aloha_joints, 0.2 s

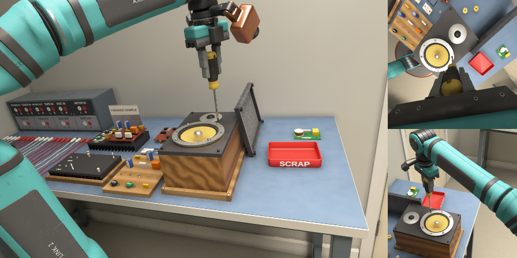R joints 28 -14 95 0 99 94, 443 -203 314, 1 0 -100, 85 -53 1, 32. Camera -232 -413 476, 84 36 -42, 33 -93 -15
[0.491, -0.253, 1.664, 0.006, 1.720, 1.644, 0.29]

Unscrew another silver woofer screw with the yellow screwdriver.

[0.484, -0.249, 1.661, -0.005, 1.727, 2.339, 0.21]
